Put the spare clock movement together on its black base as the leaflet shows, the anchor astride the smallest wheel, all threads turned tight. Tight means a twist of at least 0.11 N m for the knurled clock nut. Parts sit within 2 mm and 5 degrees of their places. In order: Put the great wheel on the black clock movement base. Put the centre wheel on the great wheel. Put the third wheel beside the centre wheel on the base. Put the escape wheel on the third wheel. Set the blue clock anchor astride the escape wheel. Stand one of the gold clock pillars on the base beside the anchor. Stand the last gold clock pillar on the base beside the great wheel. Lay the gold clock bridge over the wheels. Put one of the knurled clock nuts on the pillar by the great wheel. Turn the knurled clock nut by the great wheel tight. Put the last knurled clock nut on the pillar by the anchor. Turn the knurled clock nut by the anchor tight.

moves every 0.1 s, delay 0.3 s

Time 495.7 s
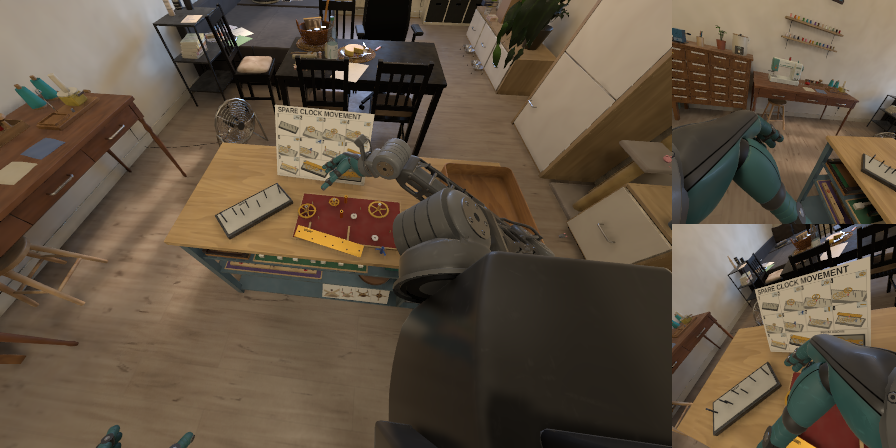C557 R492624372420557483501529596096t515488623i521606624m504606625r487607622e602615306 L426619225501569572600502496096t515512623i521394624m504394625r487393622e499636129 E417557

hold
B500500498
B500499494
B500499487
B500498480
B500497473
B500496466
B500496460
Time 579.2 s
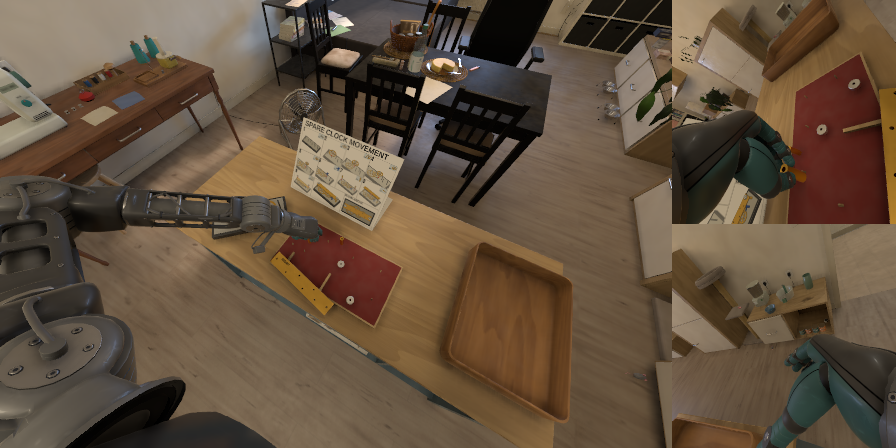C559 R626624171525557578582529451096t515488623i521606624m504606625r487607622e513615109 L475660339500596528400501498005t516463624i524443625m507444625r489457556e373575302 E536559

L447501519498489499500e486484478
L447500519499489499500
L447500519499489499500
L446500519499489500500
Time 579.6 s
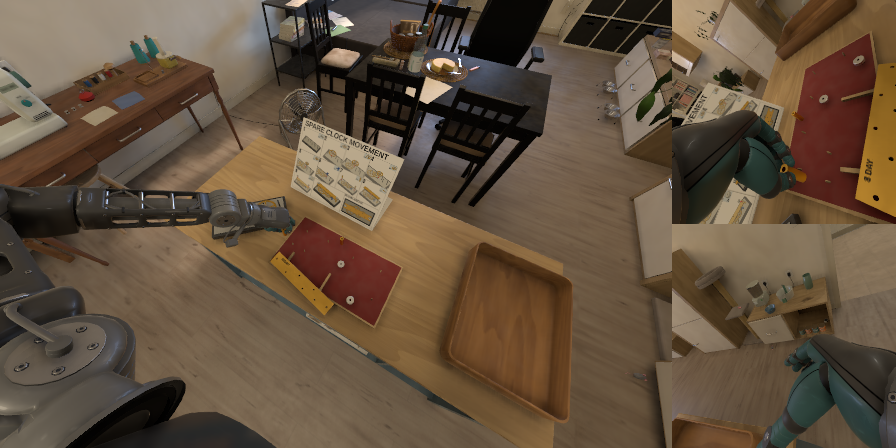C559 R626624171525557578582529451096t515488623i521606624m504606625r487607622e513615109 L450660347497597525402502481005t516463624i524443625m507444625r489457556e364564290 E536559

L446501520499489500500
L447500519499489499500
L447500519499489499500
L447500519499489499500
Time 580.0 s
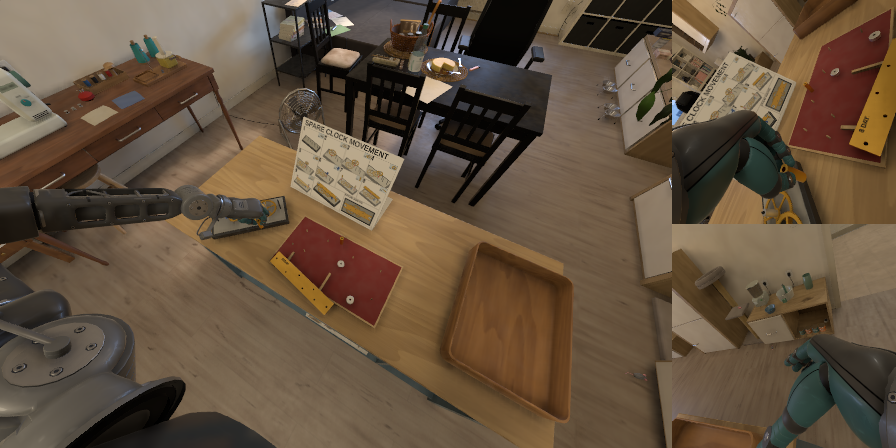C559 R626623171525557578582529451096t515488623i521606624m504606625r487607622e513615109 L431659353495597524406503467005t516463624i524443625m507444625r489457556e361560284 E536559

L447500519499490499500
L449500518499490499500
L451500517499490499500
L457501515499491500500
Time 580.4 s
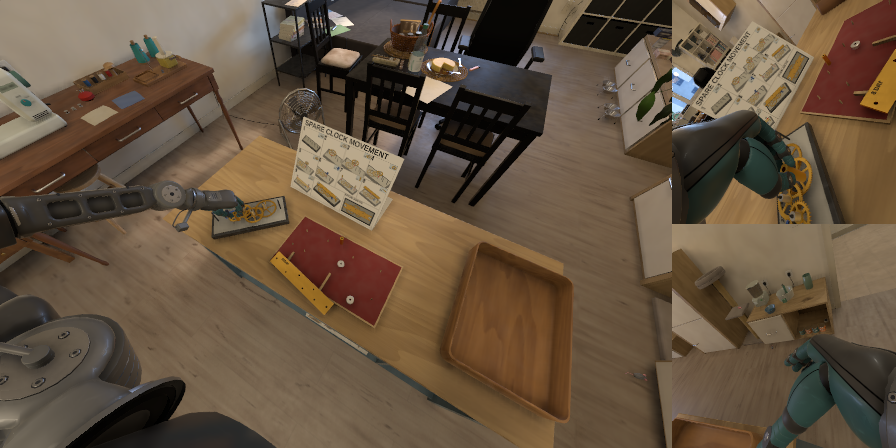C559 R626623171525557578582529451096t515488623i521606624m504606625r487607622e513615109 L408660361493597521412504453005t516463624i524443625m507444625r489457556e357561277 E536559

L465502513500493500500
L477505509500495500500
L486506505500496500500
L493505502
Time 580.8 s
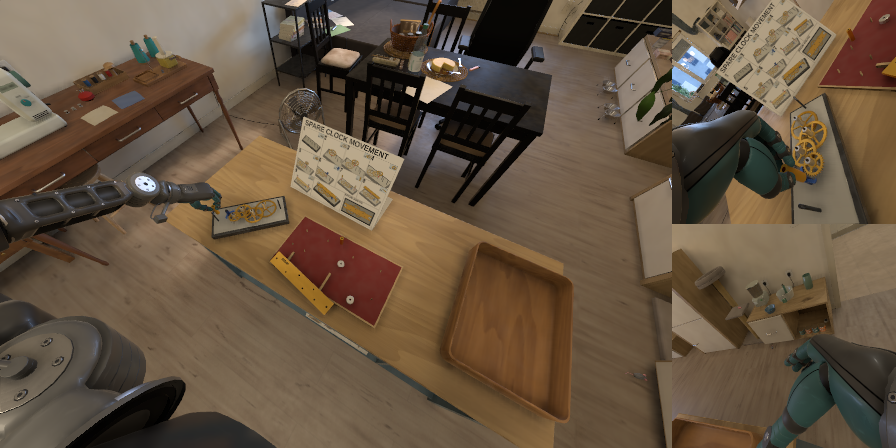C559 R626623171525557578582529451096t515488623i521606624m504606625r487607622e513615109 L388660368492598518419504441005t516463624i524443625m507444625r489457556e356564274 E536559

L497502501500499500500
hold
hold
hold
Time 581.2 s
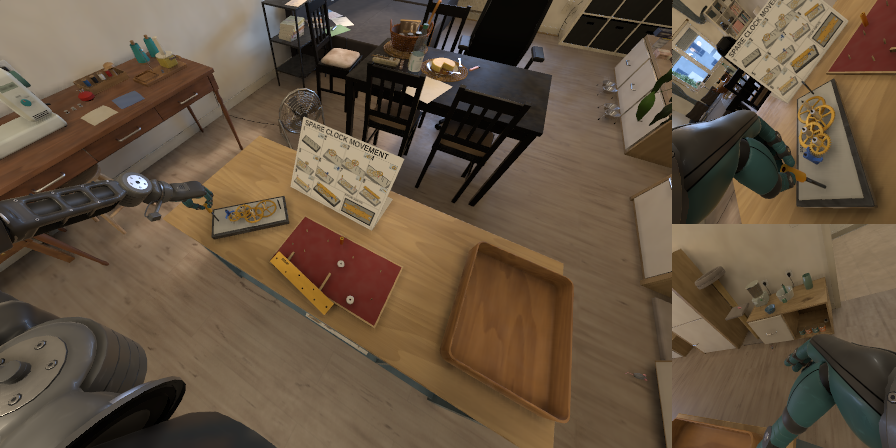C559 R626623171525557578582529451096t515488623i521606624m504606625r487607622e513615109 L381662370491598518423504437005t516463624i524443625m507444625r489457556e356567275 E536559

L501501500501500499500
L501503499
L501504499501500499500
L500503499
L500503501t499492498i499504499
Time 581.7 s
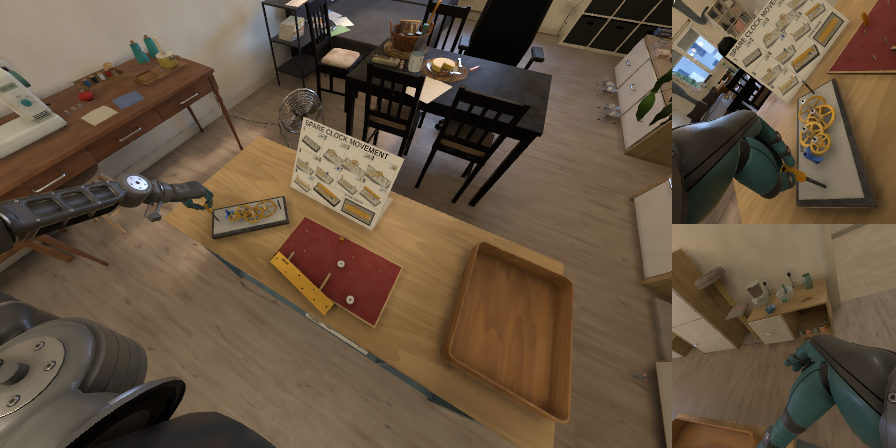C559 R626623171525557578582529451096t515488623i521606624m504606625r487607622e513615109 L382662370492598518423506437005t516463624i524443625m507444625r489457556e356567275 E536559

L500503500
L500503500
L500503500
L500504500
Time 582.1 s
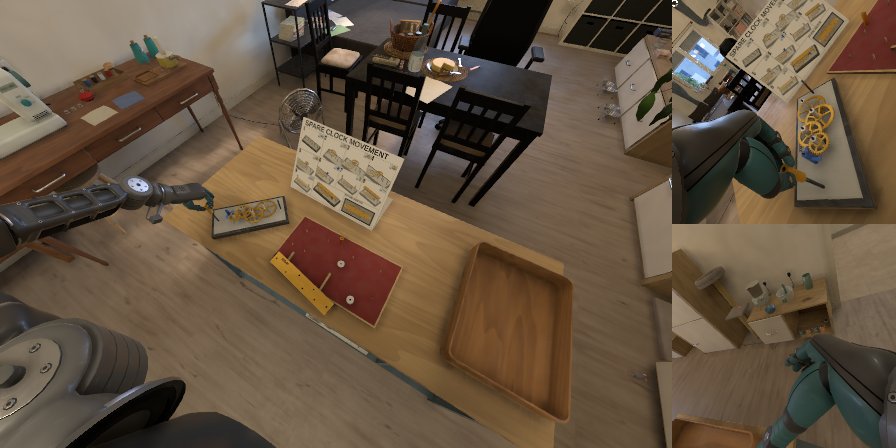C559 R626623171525557578582529451096t515488623i521606624m504606625r487607622e513615109 L382664370492598519423506437005t516464624i523443625m507444625r489457556e356568275 E536559

L500505500
L500506500
L500506500
L500506500
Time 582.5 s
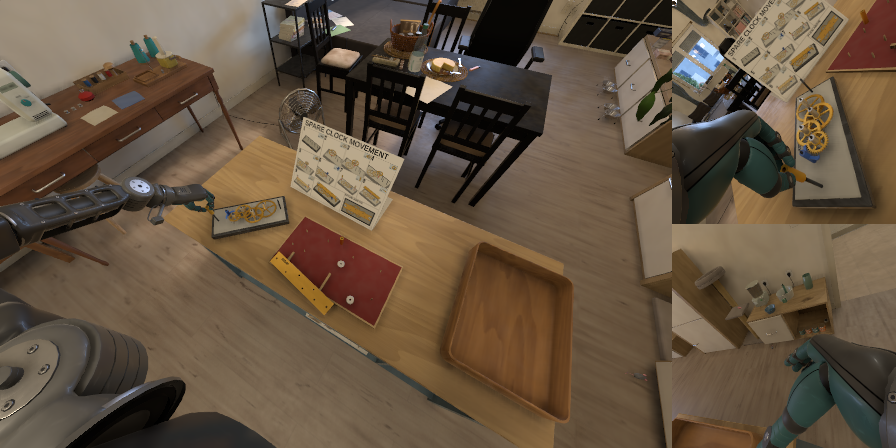C559 R626623171525557578582529451096t515488623i521606624m504606625r487607622e513615109 L382665370492598519423506437005t515464624i523443625m507444625r489457556e356569275 E536559

L500506500
L500500500
hold
hold
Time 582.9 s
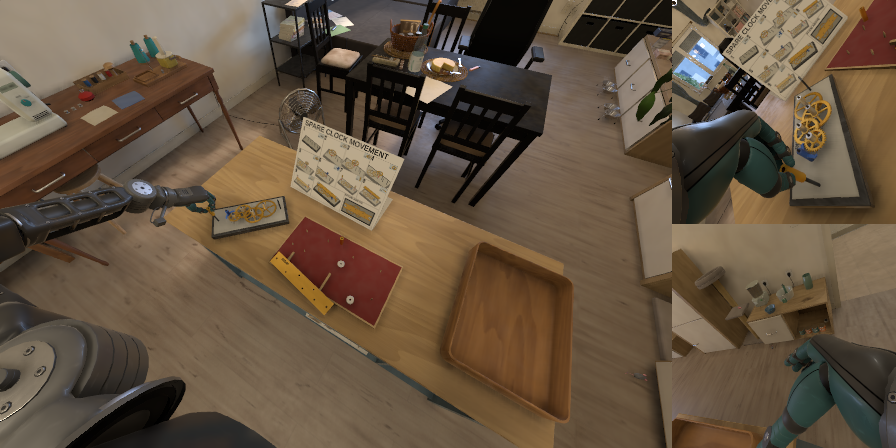C559 R626623171525557578582529451096t515488623i521606624m504606625r487607622e513615109 L382667370492598519423506437005t515464624i523443625m507444625r489457556e356570276 E536559

hold
hold
hold
L500505500
